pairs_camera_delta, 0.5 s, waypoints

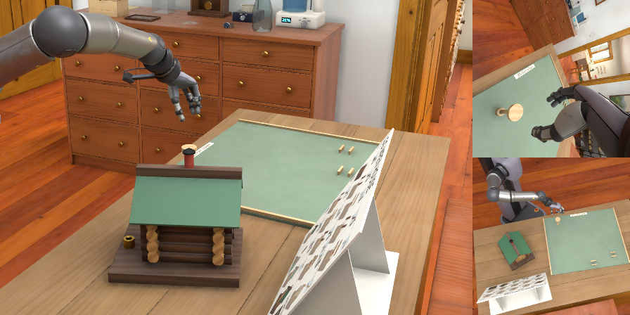R -116 -108 1479, 25 94 24, 44 -33 83, 50, tips 13 8 105, 20 71 105, 5 70 105, -8 34 56. Base. Camera 643, 2 -92 -38

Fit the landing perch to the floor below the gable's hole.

position x=-2 y=+80 z=+34 rotation rx=-0.2 ry=-4.0 rz=-2.5 grip=-1 thumb thumb_x=+0 thumb_y=+0 thumb_z=+0 index index_x=+0 index_y=+0 index_z=-1 ring ring_x=+0 ring_y=+0 ring_z=+0 | base forward=+0 left=+0 turn_left=+0.0
